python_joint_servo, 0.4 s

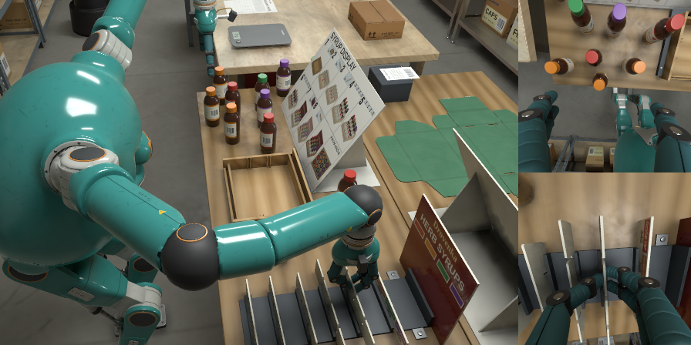R joints 112 86 -86 84 101 -78 23, 578 -407 64, 9 0 -100, 100 -1 9, 0, tips 0 -8 145, 12 7 146, -12 7 146. L joints 151 97 -90 127 -55 99 -27, 354 261 235, 0 0 -100, 0 -100 0, 126, tips 0 75 145, 12 -74 147, -12 -74 147. Torso joints 366. Base. Camera 291 -908 856, 13 73 -67, 99 -17 1
right.servo_j([1.960, 1.502, -1.507, 1.474, 1.758, -1.370, 0.404])
right.gripper.move(0.000)
right.move_thumb(0.000, -0.008, 0.145)
right.move_index(0.012, 0.007, 0.146)
right.move_middle(-0.012, 0.007, 0.146)
left.servo_j([2.644, 1.701, -1.562, 2.224, -0.967, 1.736, -0.473])
left.gripper.move(0.126)
left.move_thumb(0.000, 0.075, 0.145)
left.move_index(0.012, -0.074, 0.147)
left.move_middle(-0.012, -0.074, 0.147)
torso.move(0.366)
base.move(0.000, 0.000, 0.000)

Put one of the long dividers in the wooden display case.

right.servo_j([2.088, 1.490, -1.485, 1.589, 1.777, -1.485, 0.561])
right.move_thumb(0.000, 0.003, 0.140)
right.move_index(0.012, -0.002, 0.142)
right.move_middle(-0.012, -0.002, 0.142)
